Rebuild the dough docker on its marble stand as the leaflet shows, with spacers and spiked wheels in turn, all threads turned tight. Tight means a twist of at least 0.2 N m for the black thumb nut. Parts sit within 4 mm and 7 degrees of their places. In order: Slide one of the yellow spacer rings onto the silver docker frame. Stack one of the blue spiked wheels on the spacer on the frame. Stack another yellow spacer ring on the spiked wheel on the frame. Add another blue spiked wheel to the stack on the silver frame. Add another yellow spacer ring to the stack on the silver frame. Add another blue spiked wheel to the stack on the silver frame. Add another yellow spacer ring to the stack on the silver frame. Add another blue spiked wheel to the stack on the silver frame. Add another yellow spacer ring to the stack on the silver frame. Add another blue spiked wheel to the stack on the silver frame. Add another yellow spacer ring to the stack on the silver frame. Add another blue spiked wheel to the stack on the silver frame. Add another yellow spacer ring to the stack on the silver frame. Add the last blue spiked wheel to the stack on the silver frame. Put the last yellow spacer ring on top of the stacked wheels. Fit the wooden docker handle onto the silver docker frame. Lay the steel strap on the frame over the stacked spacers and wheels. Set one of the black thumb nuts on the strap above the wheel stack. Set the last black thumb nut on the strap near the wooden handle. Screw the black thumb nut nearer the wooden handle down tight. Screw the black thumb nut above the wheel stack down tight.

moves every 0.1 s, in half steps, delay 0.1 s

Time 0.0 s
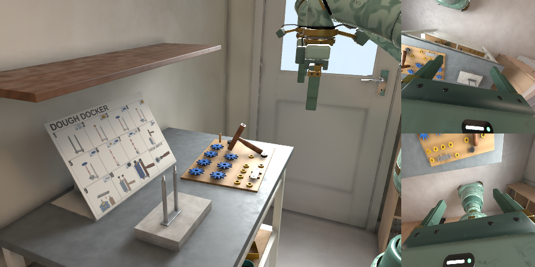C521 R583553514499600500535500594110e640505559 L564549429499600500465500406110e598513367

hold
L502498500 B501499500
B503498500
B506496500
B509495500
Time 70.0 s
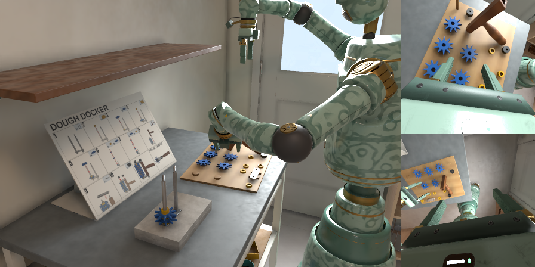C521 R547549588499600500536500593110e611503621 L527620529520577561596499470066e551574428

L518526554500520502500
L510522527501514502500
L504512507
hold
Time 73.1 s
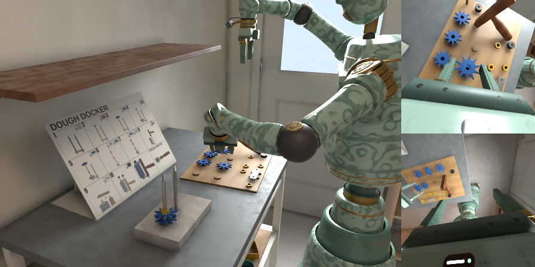C521 R547549588499600500536500593110e611504621 L516615509509577564599499486055e557569417

L454454405500482500500
L452452405500482500500
L452452405500480500500
L452454405500480500500
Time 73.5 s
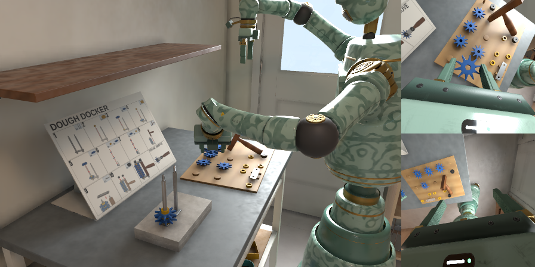C521 R547549588499600500536500593110e611504621 L505604487499576564600500502055e563561408

L453456403500480500500
L453456403500478500500
L453458403500478502500
L451460402500476502500
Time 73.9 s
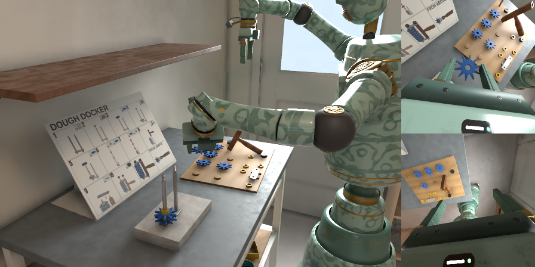C521 R547549588499600500536500593110e611504621 L495595467489576564598500517055e568556403

L451464400498474500500
L452470398498472500500
L450474396500470500500
L448478396500466500500
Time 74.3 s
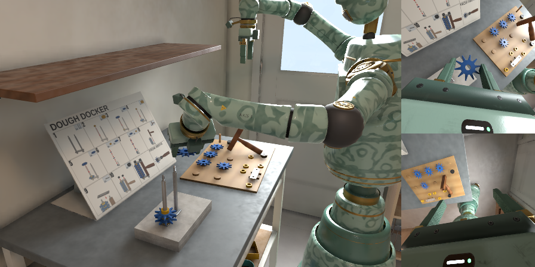C521 R547549588499600500536500593110e611504621 L484589445477576560593499537055e569553401

L450484396498464501500
L456496406498464501500
L463506422500468502500
L476518451500476500500
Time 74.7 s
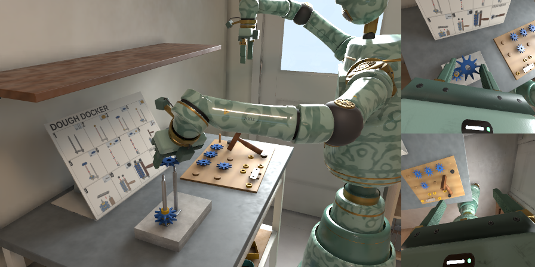C521 R547549588499600500536500593110e611504621 L476588428464576554583499556055e568553402

L488522479498486500500
L497516495
hold
L502500500
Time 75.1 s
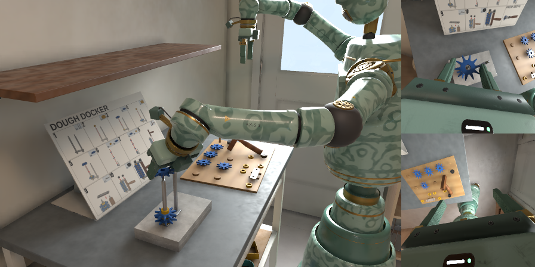C521 R547549588499600500536500593110e611504621 L475591426461577551579500561055e569553402

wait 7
L501498502
hold
hold
hold
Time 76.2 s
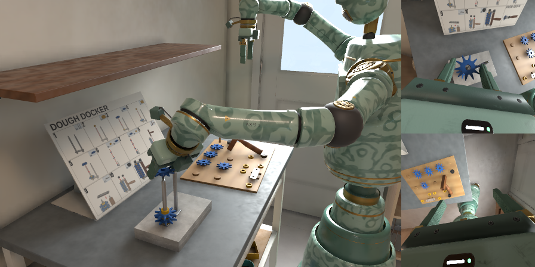C521 R547549588499600500536500593110e611504621 L475591426461577551579500561055e569553402

L500502500
L502504500500498502500
L501506502
L502508500500500500500
L500510500
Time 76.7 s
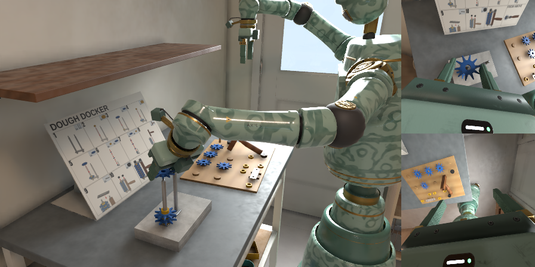C521 R547549588499600500536500593110e611504621 L475593426460577551579500561055e569553401

L500512500
L502512500
L502510500
L502510500
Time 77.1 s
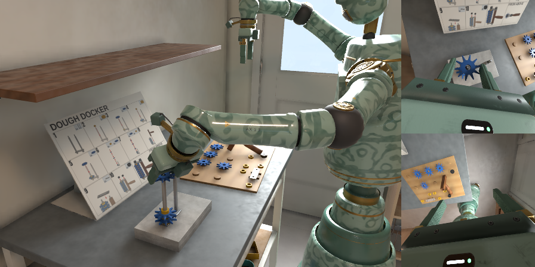C521 R547549588499600500536500593110e611504621 L475595426461577551579500561055e569554401

L500510500
L500510500
L502510500
hold
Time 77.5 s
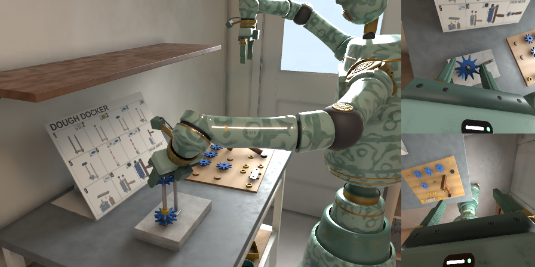C521 R547549588499600500536500593110e611504621 L475598426461577551579500561055e569555402

hold
hold
L500508500
L500520500
L502540500
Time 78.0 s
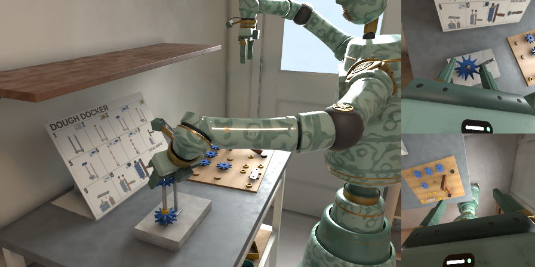C521 R547549588499600500536500593110e611504621 L475599426461577551579500561055e569555402

L502556500
L502566500
L500564500
L500548500
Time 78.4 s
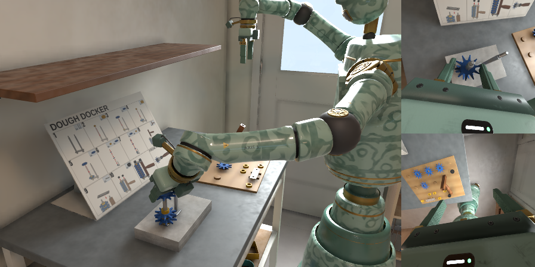C521 R547549588499600500536500593110e611504621 L475613426461577551579500561055e568559403

L500530498
L502512499
L502504500500500500510
L502500500500500500508
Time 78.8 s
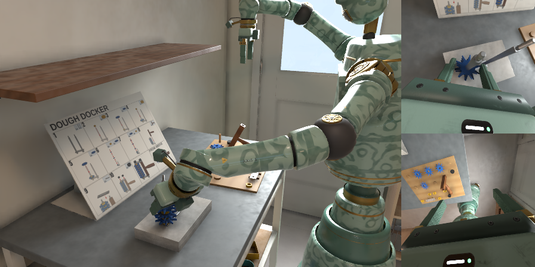C521 R547549588499600500536500593110e611503621 L475617426461577551579500561055e568561404

L500500500
hold
hold
hold
L505490495
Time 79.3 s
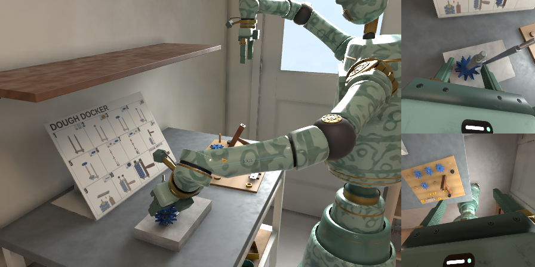C521 R547549588499600500536500593110e611504621 L475617426461577551579500561063e568561404

L513478487500502500500
L526460477500504500500
L540446477500508500500
L561438492500510500500
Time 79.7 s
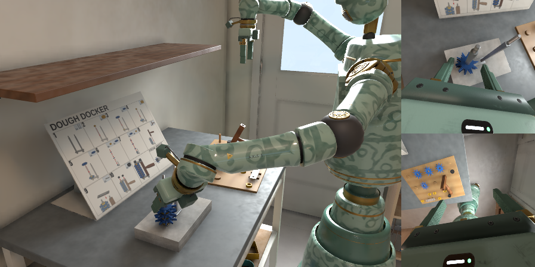C521 R547549588499600500536500593110e611504621 L481609422462577552581500559063e572556400

L580444519500512500469
L590464548500514500500
L588484570500514498500
L584500581500516498500
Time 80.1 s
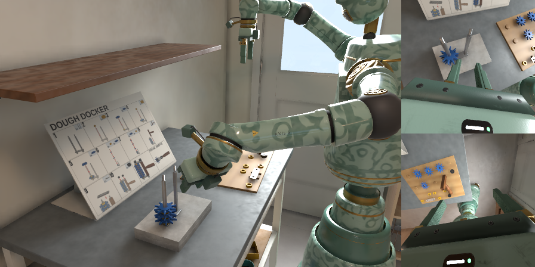C521 R547549588499600500536500593110e611504621 L498602432467577554586501551032e585542392

L581506585502520499500e533472489
L579514586502524499500
L577520586502526499500
L576528588502528499500
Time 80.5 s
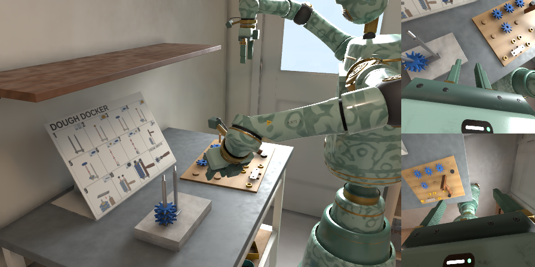C521 R547549588499600500536500593110e611503621 L512605447475577559592500539032e590538391

L572528589502530500500
L572532589500532500500
L570534588500534498500
L568536588500534498500
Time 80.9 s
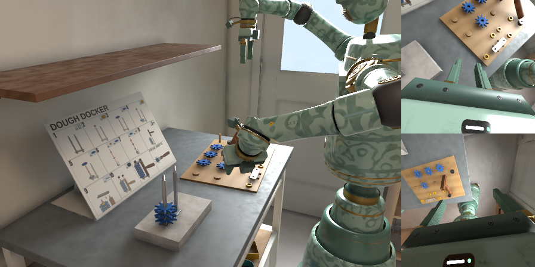C521 R547549588499600500536500593110e611503621 L529613468491577564599500514032e588540391

L562538584502534500500
L552542576500532500500
L541542563500528500500
L524536538500520500500
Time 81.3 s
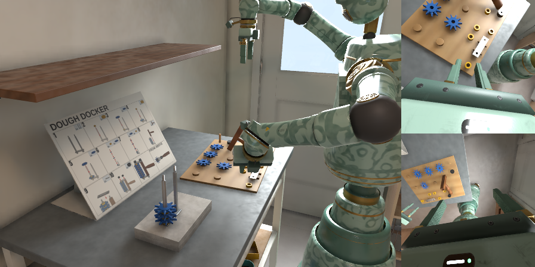C521 R547549588499600500536500593110e611503621 L539621483505577564600500493032e580551395

L511528515500514500500
L503514503
L502504500
hold
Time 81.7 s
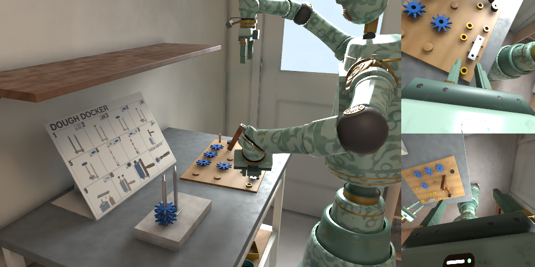C521 R547549588499600500536500593110e611503621 L540624484507577564599500488032e578554396

hold
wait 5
L497508497
L495518497
L495528497
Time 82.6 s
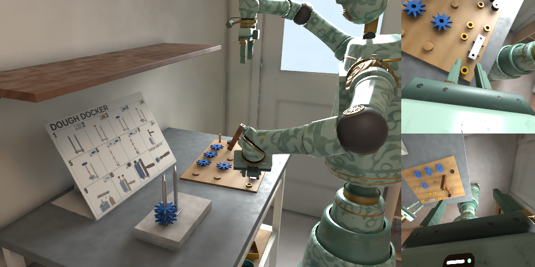C521 R547549588499600500536500593110e611503621 L539627483507577564599500488032e578555396

L495534497
L497530497
L499522498
L500510500
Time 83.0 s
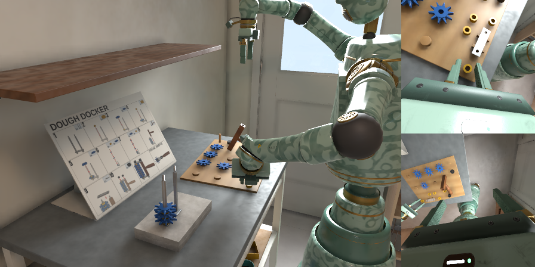C521 R547549588499600500536500593110e611503621 L538632483507577564599500488032e577558397

hold
hold
L500500500500500500480
hold
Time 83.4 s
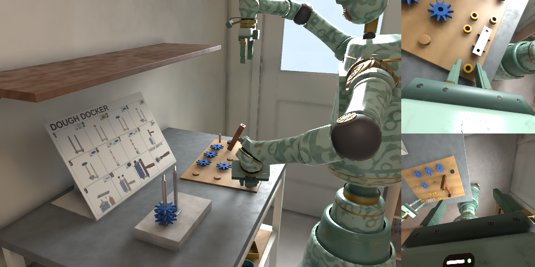C521 R547549588499600500536500593110e611503621 L538633483507577564599500489019e576558397

hold
hold
hold
L502500500500500500490
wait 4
L500488498500498500500
L497476495500494500500
L481460485500490500500
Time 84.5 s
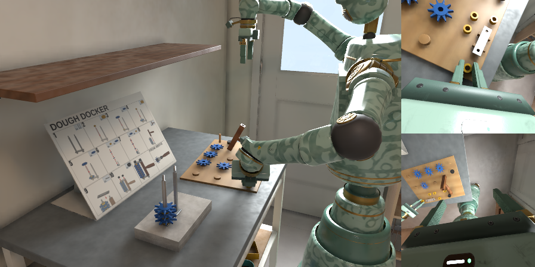C521 R547549588499600500536500593110e611503621 L538630482506577564600500490019e577557397

L466448471500486500500
L448440457500482500500
L436436448500480500500
L431438443500482500500
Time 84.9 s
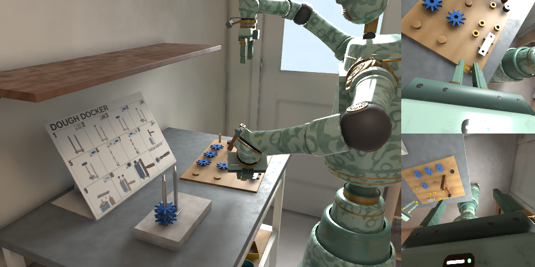C521 R547549588499600500536500593110e611503621 L530620476500577564600500501019e580550395

L430438441500482500500
L432438441502484500500
L432438439500484500500
L432438439500484500500
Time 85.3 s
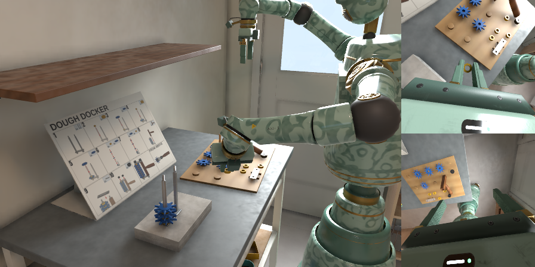C521 R547549588499600500536500593110e611503621 L515607463492576564599500513019e581547394

L432438439500484500500
L430442439500482502500
L429448436500478502500
L428456432498474501500
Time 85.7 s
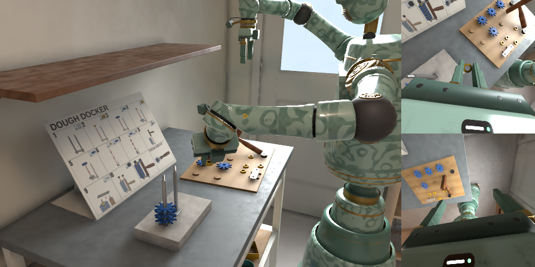C521 R547549588499600500536500593110e611503621 L499594449483576562596500527019e578549395

L424462429498470500500
L421470426500466500500
L421476426500464502500e464510522
L431488437498466501500
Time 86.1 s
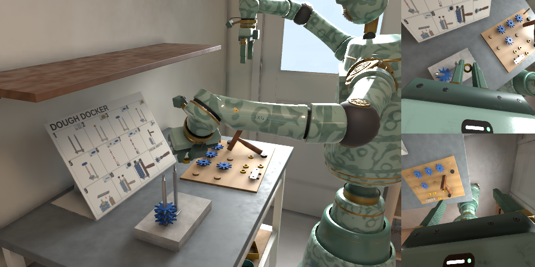C521 R547549588499600500536500593110e611503621 L482587433470576557588499548019e572552400

L444500448498470501500
L466514468498478501500
L485520484498488501500
L497516495
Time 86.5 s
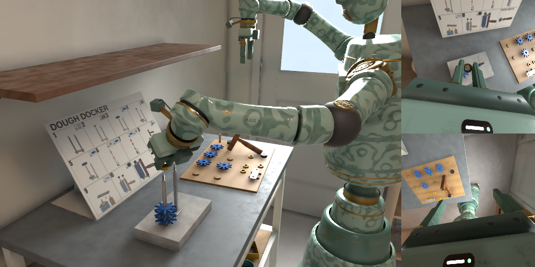C521 R547549588499600500536500593110e611503621 L474589426461577551579500561019e568553402

hold
hold
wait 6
L501498502
hold
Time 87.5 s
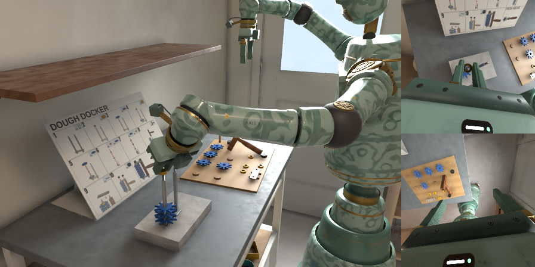C521 R547549588499600500536500593110e611503621 L474590426461577551579500561019e568554402

hold
L502500500
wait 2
L502502499
L502506499
L502508500
